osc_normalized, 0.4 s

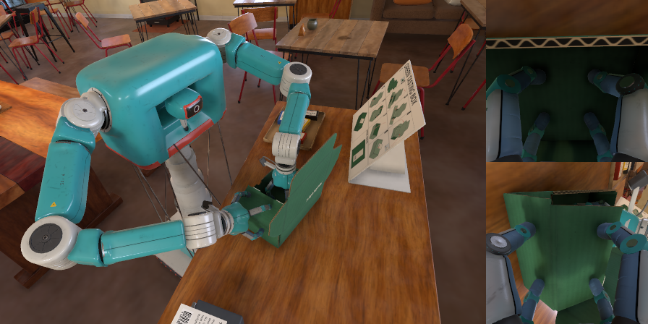R 461 -114 88, 7 82 -57, 70 36 61, 90, tips 0 -53 123, 52 0 123, 0 50 123, -51 0 123. L 470 41 15, 0 -1 -100, -65 76 -1, 67, tips 0 40 123, 40 0 123, 0 -40 123, -40 0 123. Base. Camera 768 -484 719, -49 56 -67, 79 60 -8

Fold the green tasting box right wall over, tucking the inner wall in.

[-0.001, 0.028, -0.072, -0.435, -0.028, -0.026, -0.24, 0.000, 0.023, 0.000, -0.018, 0.000, -0.001, 0.000, -0.035, 0.000, 0.028, 0.000, 0.000, 0.000, 0.000, 0.000, 0.000, 0.000, 0.000, -0.01, 0.000, 0.000, 0.000, 0.000, 0.000, 0.000, 0.000, 0.008, 0.000, 0.000, 0.000, 0.000, 0.000, 0.000, 0.000]
